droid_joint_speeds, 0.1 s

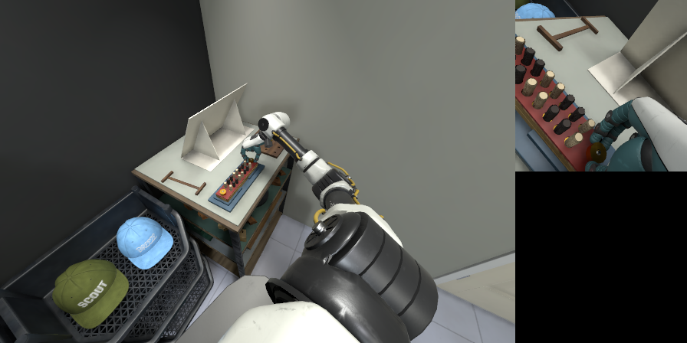R joints 21 52 87 71 -77 -34, 495 -483 65, 0 0 -100, 85 53 0, 19, tips 15 29 124, 24 63 126, 7 63 126, -10 40 66, -22 39 60. Torso joints 378. Base. Head -46 45. Camera 63 -73 603, 48 -50 -72, -72 -70 1

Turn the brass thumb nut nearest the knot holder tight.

[-0.61, 0.05, 0.77, -1.16, 0.58, 2.13, 0.99, 0.001, 0.072, -0.026, -0.003, -0.039, -0.005, -0.002, -0.033, -0.012, 0.000, 0.000, 0.000, 0.000, 0.000, 0.000, 0.000, 0.000, 0.000, 0.00, 0.00, 0.00]
